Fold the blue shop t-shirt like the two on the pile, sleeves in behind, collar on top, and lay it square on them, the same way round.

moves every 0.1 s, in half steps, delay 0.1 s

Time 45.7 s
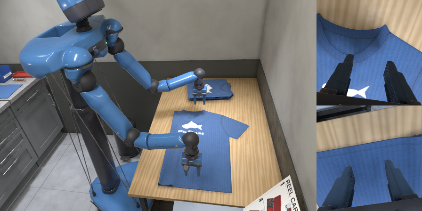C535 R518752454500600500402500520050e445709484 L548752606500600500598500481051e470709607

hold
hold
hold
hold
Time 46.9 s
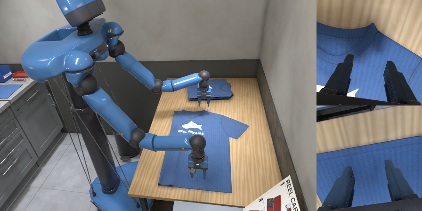C535 R526756452500600500402500520050e452707481 L556756605499600500598501481051e477707607

R534516494 L534518493
R532520493 L530520494
R527524493 L528522495
R524524495 L526524494
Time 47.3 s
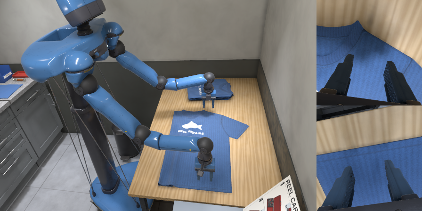C535 R534759451500600500402500520050e459701479 L564759603499600500598501481051e484701606

R520522496 L520522496
R516520498 L516520498
R512516497 L512516497
R510512498 L510512498
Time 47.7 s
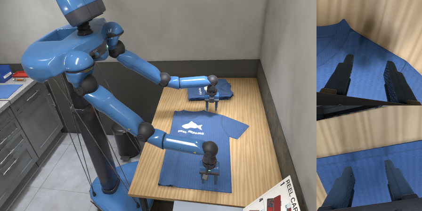C535 R538765450500600500402500520050e464695478 L568765602499600500598501481051e490695605

hold
hold
hold
R500502500 L500502500
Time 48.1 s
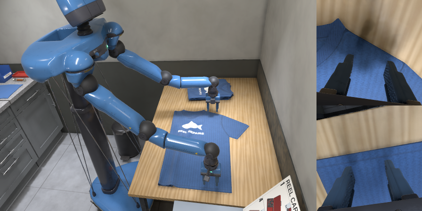C535 R540766450500600500402500520050e466693477 L570766602500600500598500481051e491693605

R500506500 L500506500
R500508500 L502510499
R500512500 L499512498
R502516499 L499514498
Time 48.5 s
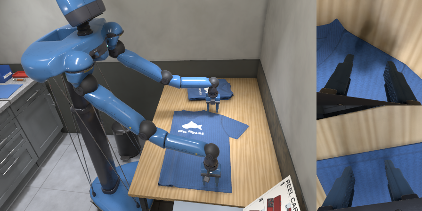C535 R540768450500600500402500520050e466693477 L570768602500600500598500481051e492692605

R499518498 L499518498
R499516498 L500518500
R500518500 L500518500
R502516499 L500516500
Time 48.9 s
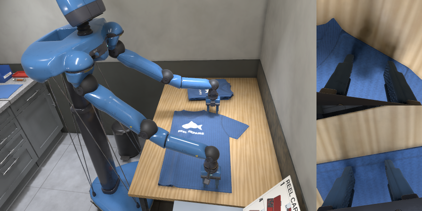C535 R540772449500600500402500520050e468690476 L570772602500600500598500481051e493690605

R502512499 L501514497
R500508500 L502508499
R498506501 L500504500500500500497
L498502501500500500509
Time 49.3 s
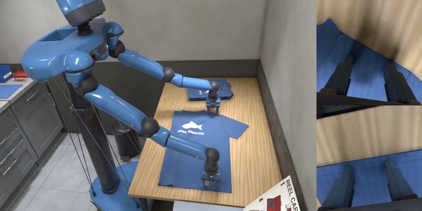C535 R540774449500600500402500520050e470687476 L570775601500600500598500481051e496687605

R498504501500500500494 L500502500500500500504
L498502501
R496504502500500500490 L496502502500500500490
R494504500500500500490 L496502502
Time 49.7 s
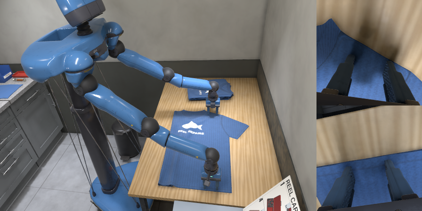C535 R540774449500600500402500520050e470687476 L570775601500600500598500481048e496687605

R492504501501500502490 L496502500500500500496
R494504502501500502497 L494502500
R494504502500500500492 L496502500500500500496
R492504501 L496502502
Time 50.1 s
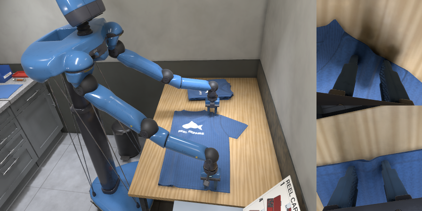C535 R539774449500600500402500520034e469689476 L569775602500600500598500481033e494690605

R494504500500500500497 L494502500500500500496
R494504500 L494502500
R494504500501500502496 L496502502500500500497
R492504501 L496502502
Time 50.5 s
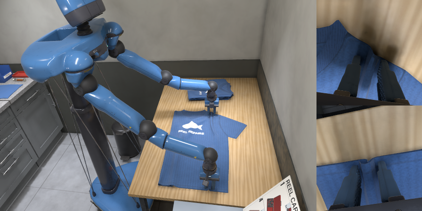C535 R538774450500600500402500520026e467692477 L568775602500600500598500481027e492692605

R494504500500500500496 L496502500500500500495
R494504500 L494502500
R493504503501500502496 L496502500500500500497
L496502502
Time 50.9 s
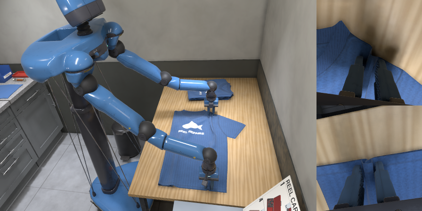C535 R537774450500600500402500520019e466694477 L567775602500600499598500481019e490694605

R494504500500500500496 L496502502501500502495
R494504500 L496502500
R494504500500500500496 L496502500502500499496
R492504501 L494502500
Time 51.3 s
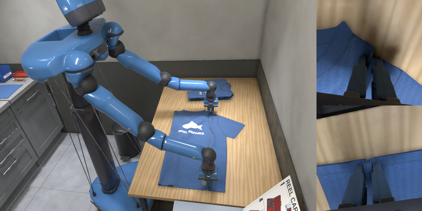C535 R537774450501600500402501519011e464695478 L566775602500600500598500481011e490695605

R492504501501500502497 L494502500500500500497
R494504500 L496502502
R494504500501500502497 L496502502500500500497
L496502502
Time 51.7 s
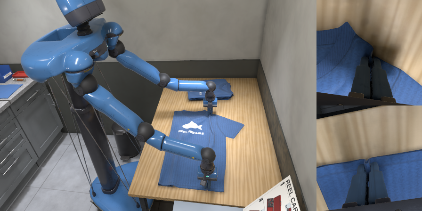C535 R536774450500600500402500519004e463696478 L566775602500600500598500481004e488697605

R494504500500500500500 L496502502500500500503
hold
hold
R496504502501500502490
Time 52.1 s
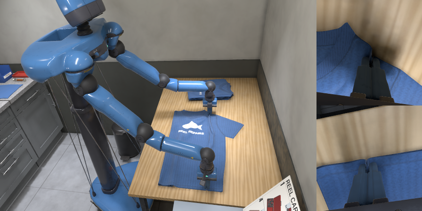C535 R535774450501600500402501519004e462697478 L565775602501600500598499481005e487698605

hold
R498504501
hold
R498504501500500500500
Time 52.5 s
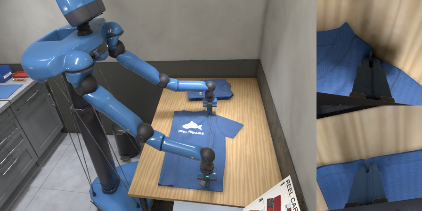C535 R535774450500600500402500519004e463697478 L565775602501600500598499481005e487698605

hold
hold
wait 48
R496500500500500500500 L496498502
R492494501 L494492500500500500500
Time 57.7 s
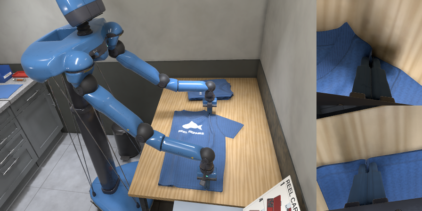C535 R535774450500600500402500519004e462697478 L565775602501600500598499481005e487698605

R490490502499500498500 L494488502499500498500
R490486502498500496500 L493486503498500496500
R489484500 L490482502
R489480500500500496500 L488482503500500496500
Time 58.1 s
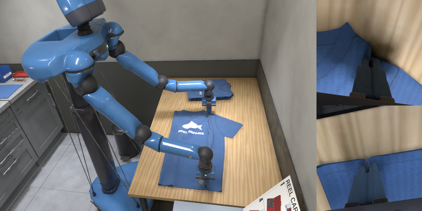C535 R534773451502600499402502519004e459701479 L564773603502600499598498481005e484701606

R487478501500500496500 L489480505500500496500
R486480502498500496500 L486478503498500496500
R484476502498500496500 L484476504498500496500
R481476501500500494500 L483476505500500494500
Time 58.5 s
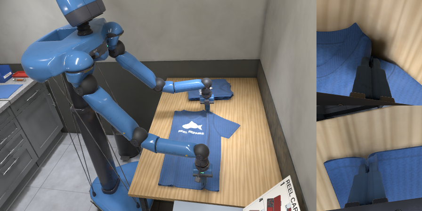C535 R531768451505600499402505519004e454706481 L561768603505600499598495481005e478706606

R481474501500500494500 L483474505500500494500
R482472503498500494500 L481472506500500494500
R480472504498500494500 L479472507500500494500
R477474503499500492500 L478474505498500494500
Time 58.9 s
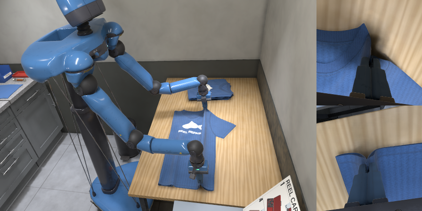C535 R527762451510600498402510519004e447711483 L557762604510599498598490481005e472711607

R476472504499500492500 L476472505497500493500
R474470504499500492500 L474470506498500490500
R472470505499500492500 L474470504498500490500
R472472505498500490500 L472472505499500492500
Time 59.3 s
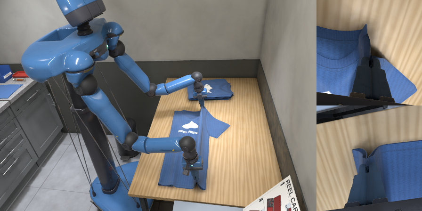C535 R522756452516599497403516519004e440715485 L552756606516599497597483481005e464715608

R472472505498500490500 L470472506499500492500
R472470505498500490500 L470470506498500490500
R470470506498500490500 L471470508498500490500
R468470507498500490500 L471470508498500490500
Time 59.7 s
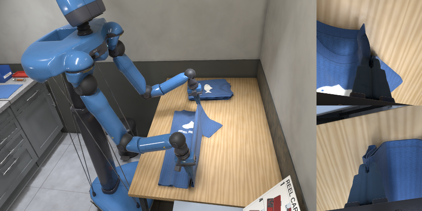C535 R515749453524597495405524519004e433719487 L545749607523597495595476481005e456719608

R470470506498500490500 L470470506498500490500
R470470506498500490500 L468470507498500490500
R469470504498500490500 L470470506498500490495
R469472504498500490500 L470472506498500490500
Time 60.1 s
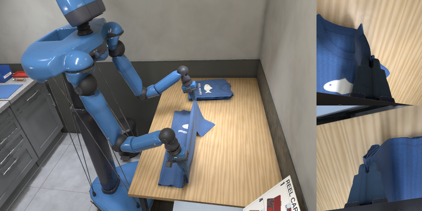C535 R508743455531595494407532518004e425722490 L539743608531595494593468482005e449722609

R468472507498500490500 L468474507499500492500
R468474507498500490500 L468474507499500492500
R468476507499500492500 L468474507499500492500
R470476506498500494500 L470476506499500492500
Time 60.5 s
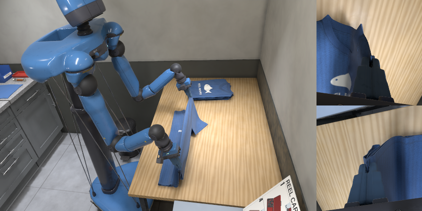C535 R501736456539592492410539518004e418724492 L532736610538592492590461482004e441724609

R470478506497500493500 L470478506499500492500
R470480506499500492500 L470480506500500494500
R472480505500500494500 L472482505498500494500
R472482505498500494500 L473482507498500494500
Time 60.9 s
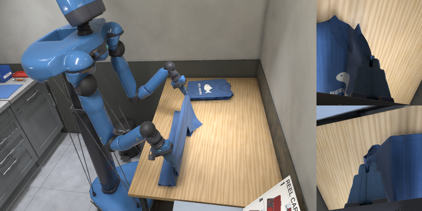C535 R494731458544590491412545517004e412725495 L525731611543590492588456482003e435725609

R474484504498500494500 L473484507500500494500
R474486504500500496500 L474484504
R476486504500500496500 L476486504498500496500
R477486503498500496500 L478488505498500496500
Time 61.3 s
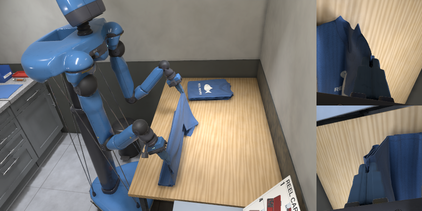C535 R488728459547588491414548517004e407726497 L519728612547588491586452483003e429726609

R480488504498500496500 L481488506500500496500
R483490505 L482490503500500496500
R484490502499500498500 L484490502
R484492502498500496500 L484492504499500498500
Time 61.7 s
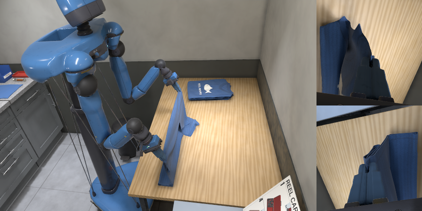C535 R484725460549586490415550517004e404726499 L514725613550586490585449483003e425726608

R486492502 L486492503498500496500
R490494502 L490494502
L494496502
hold
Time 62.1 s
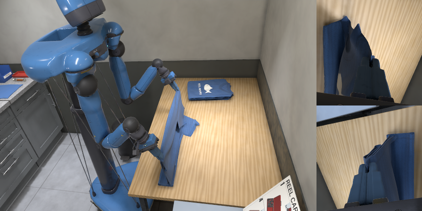C535 R481724460551586490416552516004e402726501 L511724614551585490584448483003e422726608

R500498500
hold
hold
hold
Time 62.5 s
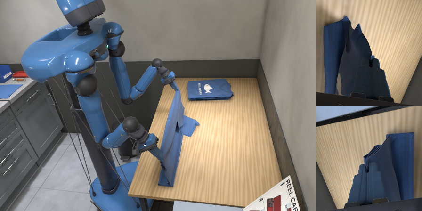C535 R481723460551586490416552516004e402726501 L511724614551585490584448483003e422726608

R499494498e496494502 L500492500e498494501
R499480498e496480502 L500480500e498480501
R500466500e498466501 L500466500e498466501
R500458500e498460501 L500458500e500460500
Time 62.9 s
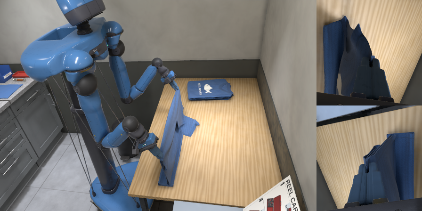C535 R481721460551586490416552516004e402724501 L511721614551585490584448483003e422724608

R500462500e496460502 L498460501e497460499
R500474500e495472504 L498474501e496472500
R498490501499500498500
hold
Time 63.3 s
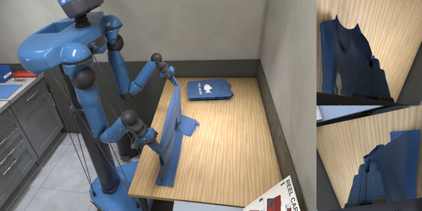C535 R481714460551586490416552516004e402716501 L511714614551585490584448483003e422716608

hold
hold
hold
hold
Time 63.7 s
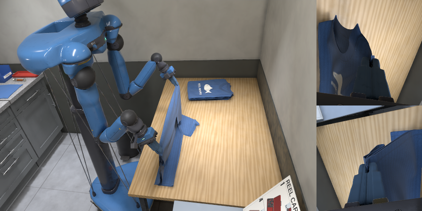C535 R481714460551585489416552516004e401716501 L511714614551585490584448483003e422716608

hold
hold
hold
hold
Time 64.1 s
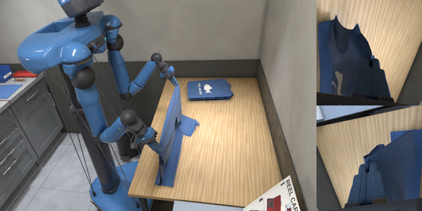C535 R481714460551585489416552516004e401716501 L511714614551585490584448483003e422716608

hold
hold
hold
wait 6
R502504499 L502502499
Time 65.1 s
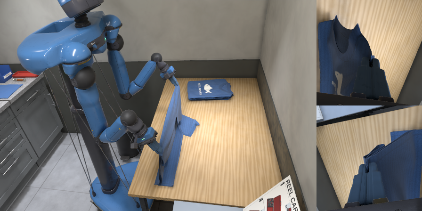C535 R481714460551585489416552516004e401716501 L511714614551585490584448483003e422716608

R504508498501500502500 L504508498
R506510498 L506510500501500502500
R506510498501500502500 L506512500502500504500
R506512500502500504500 L506514500
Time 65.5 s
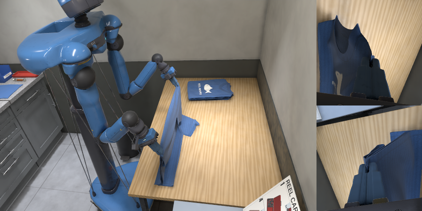C535 R481715460550586490416551516004e401716501 L512715614550586490584449483003e422716608

R508514499 L508514499501500502500
R509516496499500503500 L508514499502500504500
R509518496500500504500 L510516498502500504500
R512518497 L512518497500500504500
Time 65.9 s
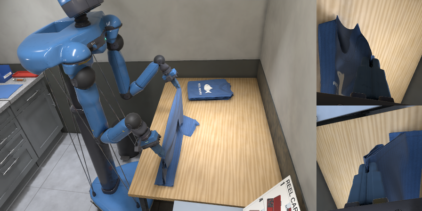C535 R483719460548587490414549516004e402716501 L514719613548587491586451483003e423716608

R513518499502500504500 L514518498500498504500
R514518498502500504500 L514518498502498504500
R516520496500500504500 L516520496502500504500
R517522495500502504500 L517522495502500504500
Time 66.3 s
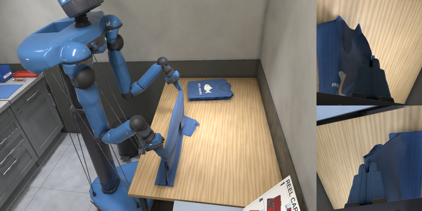C535 R487723459545589491413546517004e404716500 L517723613545589491587454483003e425716608

R519520494502502504500 L518520497502500504500
R520520496502500506500 L521520498500500504500
R522522495500500506500 L523522497500500504500
R524522495500500504500 L524522495502500506500
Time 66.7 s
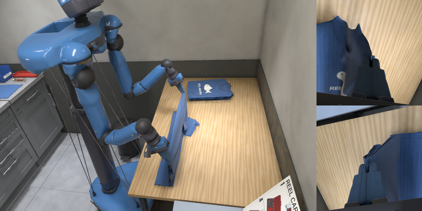C535 R491729458541591492411542518004e407716498 L521728612541591492589458483003e428716609

R524522495500500504500 L526522494502500506500
R524522496500500506500 L524522496500500506500
R526522496502500506500 L524522496500500506500
R526524494502500506500 L526522496502500506500
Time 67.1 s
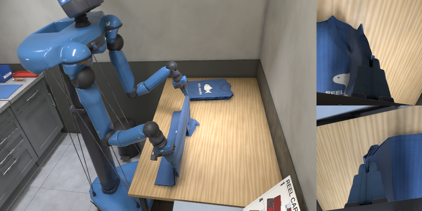C535 R497734457537593492409538518004e411715496 L527734611537593492591462482003e434715609

R527524493500500506500 L528524495502500506500
R526524496501500508500 L526524496501500508500
R526524496501500508500 L526524496501500508500
R526524494501500508500 L526526494501500508500
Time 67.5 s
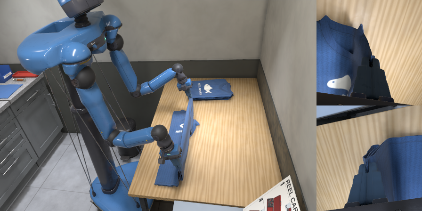C535 R503739456532595494407533518004e417714493 L533739609532595494593468482003e440714609

R526524494501500508500 L526526494503500507500
R526526494501500508500 L526526496503500507500
R526526496501500508500 L526526496501500508500
R526526496501500508500 L526524496501500508500
